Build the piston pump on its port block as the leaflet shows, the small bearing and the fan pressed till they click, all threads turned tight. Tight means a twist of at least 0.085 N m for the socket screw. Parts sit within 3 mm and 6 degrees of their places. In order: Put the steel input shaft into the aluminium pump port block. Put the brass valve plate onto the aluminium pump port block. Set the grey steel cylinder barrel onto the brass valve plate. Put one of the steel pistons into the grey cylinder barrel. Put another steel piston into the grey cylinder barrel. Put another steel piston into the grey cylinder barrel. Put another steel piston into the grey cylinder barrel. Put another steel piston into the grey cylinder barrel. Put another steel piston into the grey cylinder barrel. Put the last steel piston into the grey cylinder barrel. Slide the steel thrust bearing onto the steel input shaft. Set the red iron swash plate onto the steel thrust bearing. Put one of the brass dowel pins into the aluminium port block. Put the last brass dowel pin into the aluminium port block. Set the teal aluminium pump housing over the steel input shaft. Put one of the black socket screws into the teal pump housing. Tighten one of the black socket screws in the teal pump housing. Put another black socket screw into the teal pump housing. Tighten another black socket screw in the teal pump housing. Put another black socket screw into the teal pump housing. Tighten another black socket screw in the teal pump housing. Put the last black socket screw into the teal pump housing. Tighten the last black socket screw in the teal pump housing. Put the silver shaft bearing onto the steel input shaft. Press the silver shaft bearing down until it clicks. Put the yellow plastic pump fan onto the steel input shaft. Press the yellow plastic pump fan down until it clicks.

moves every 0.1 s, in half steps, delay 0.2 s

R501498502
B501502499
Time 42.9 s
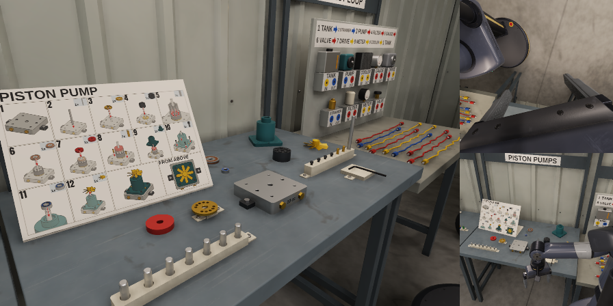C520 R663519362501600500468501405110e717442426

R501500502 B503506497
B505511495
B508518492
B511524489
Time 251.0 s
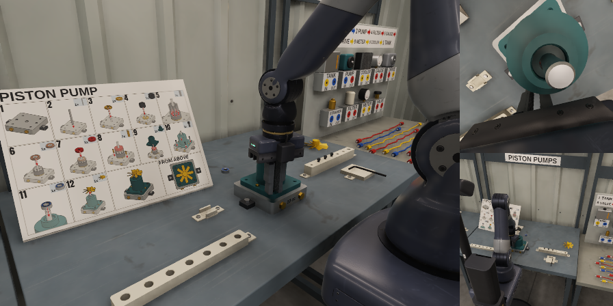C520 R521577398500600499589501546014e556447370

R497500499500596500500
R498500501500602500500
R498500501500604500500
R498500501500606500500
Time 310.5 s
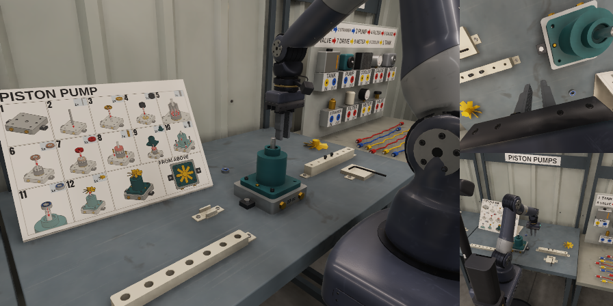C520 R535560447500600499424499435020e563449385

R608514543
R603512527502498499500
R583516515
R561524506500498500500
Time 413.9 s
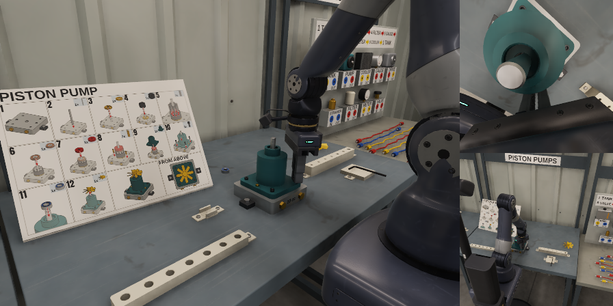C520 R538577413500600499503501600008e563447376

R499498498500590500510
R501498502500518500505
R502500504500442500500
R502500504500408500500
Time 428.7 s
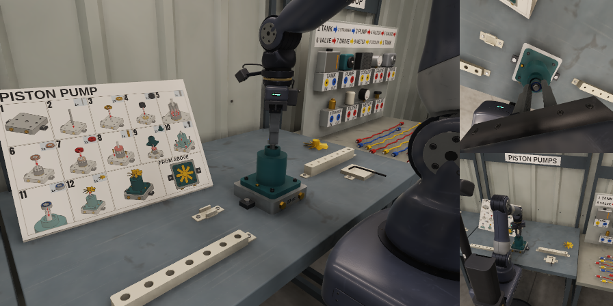C520 R522553415500600499517501599023e567443365

hold
hold
R502502499500500500510
R502502499500500500507
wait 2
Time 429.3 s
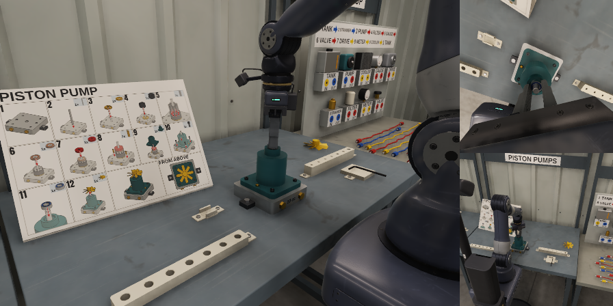C520 R522555415500600499517501599023e566443366

hold
R500500500
R500494500
R500486500
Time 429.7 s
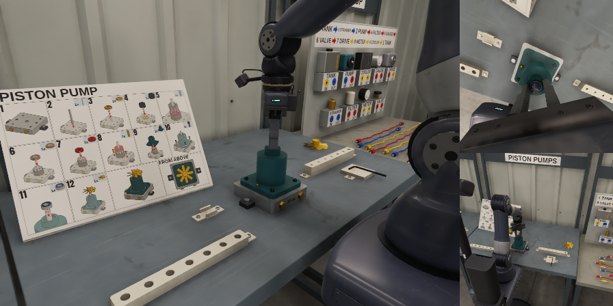C520 R522556415500600499517501599030e566444366

R500484500
hold
hold
R500500500500500500485
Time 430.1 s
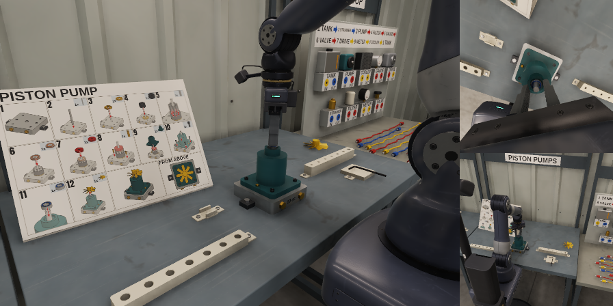C520 R521553415500600499517501599030e567443365

hold
hold
R503498501
R503500501
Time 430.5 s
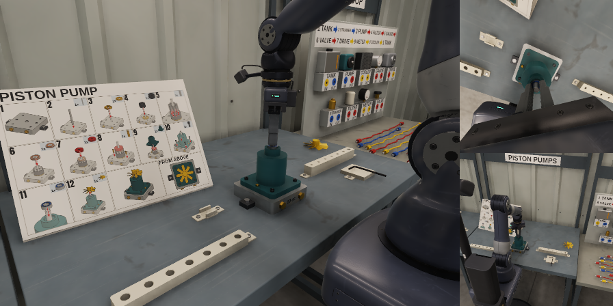C520 R521553415500600499517501599015e567443365

R502508499
R502514499
R500510500
hold
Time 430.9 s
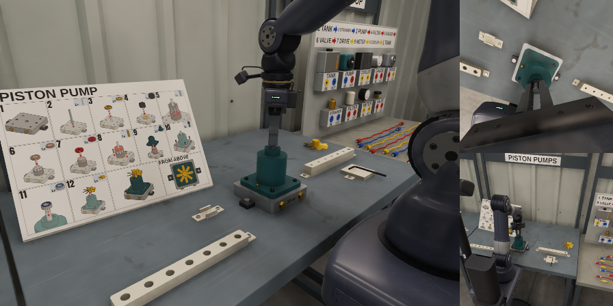C520 R522555415500600499517501599015e567443365

hold
R500508500
R500512500
R500514500
R502518499
R502524499
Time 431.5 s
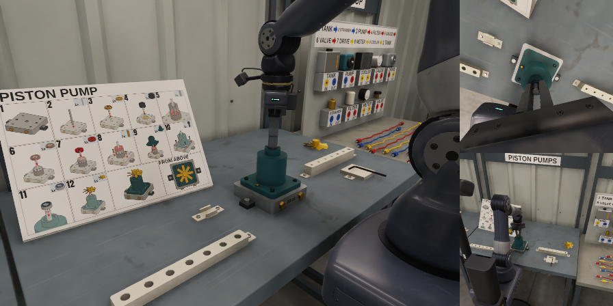C520 R521555415500600499517501599015e566443366

R502526499
R501530502
R500532500
R500534500
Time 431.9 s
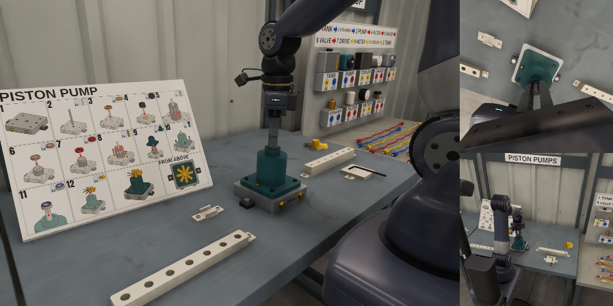C520 R521555415500600499517501599015e566443366

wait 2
R502510499
R502486499
R502460499
R501440502501500502529
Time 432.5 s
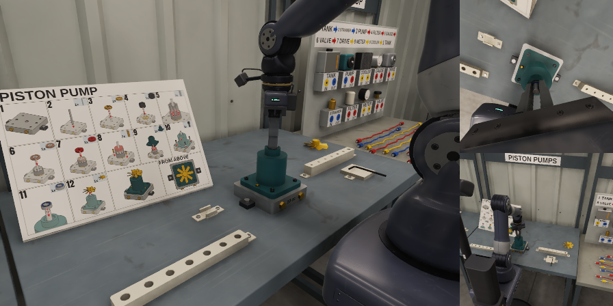C520 R521555415500600499517501599015e566444365

R504436504501498502500
R509442513500494500500
R520470531500484500500
R530500552500476500500
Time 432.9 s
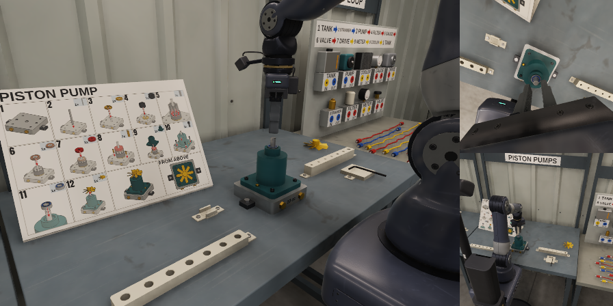C520 R522545415500600499516501599026e571442361

R543522573500468500500
R551534586500460500500
R555538593502456499500
R558542599502454499500
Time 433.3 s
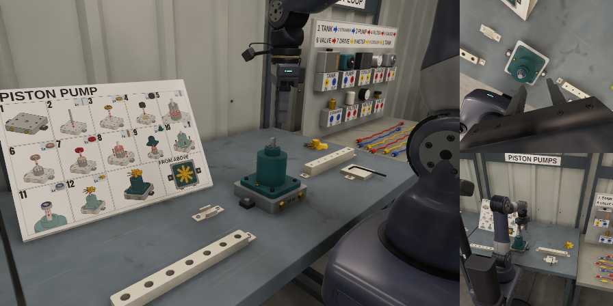C520 R528543426499600499499501600044e570443365

R558542599502454499500
R559542598502454499500
R560542600502452499500
R558542601502452499500
